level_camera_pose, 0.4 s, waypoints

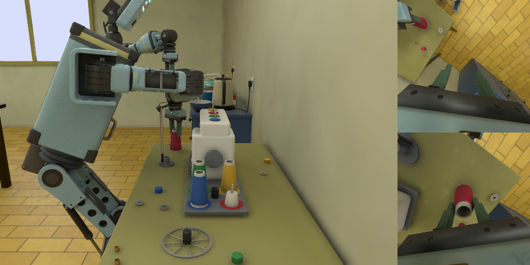R -112 426 1515, 0 100 0, -68 0 73, 42. L -160 170 1790, 0 100 0, -45 0 89, 56. Base. Camera 517, 0 27 96, 100 0 0
R472606629500600500432500573042 L460543698500600500455500589056 B500500500

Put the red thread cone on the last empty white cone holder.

R472598629500600500433500574032 L460542697
